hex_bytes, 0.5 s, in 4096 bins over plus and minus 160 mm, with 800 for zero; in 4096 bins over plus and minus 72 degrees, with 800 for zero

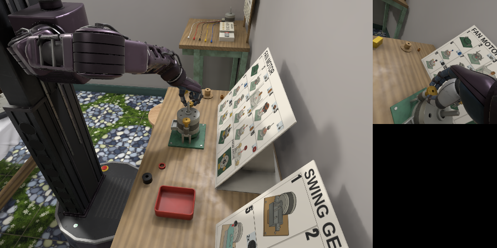R 14 468 694, -1 100 0, 93 1 37, 18, tips 13 25 104, 20 55 105, 5 56 105, -9 35 49, -18 34 44. Base. Camera 578, 0 63 78, 100 0 0

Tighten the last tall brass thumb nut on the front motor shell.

80A8067FE7FA801C2FF787F37C481680381F8077FF82480F80480A7EB7FC80C7F4800800800
